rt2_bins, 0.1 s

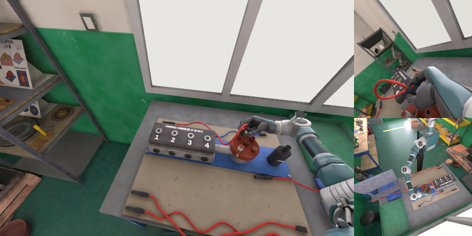R 509 -307 177, -42 87 -25, 90 43 -2, 13, tips 14 31 124, 24 59 127, 6 59 124, -11 43 56, -22 42 51. Base. Camera 133 -6 682, 67 0 -74, -1 -100 0

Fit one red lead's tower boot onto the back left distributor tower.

0 128 129 127 126 129 128 255 128 128 128 128 128 128 128 128 128 128 128 128 128 128 128 128 128 128
